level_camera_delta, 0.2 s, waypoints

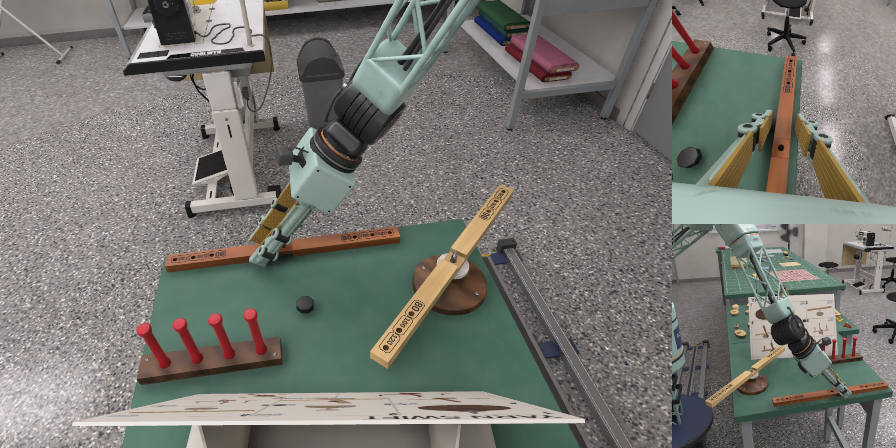R -174 593 593, -62 78 -7, -12 0 99, 47. Camera 623, -4 68 73, 100 5 0

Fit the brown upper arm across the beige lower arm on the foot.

R500499500500501500473
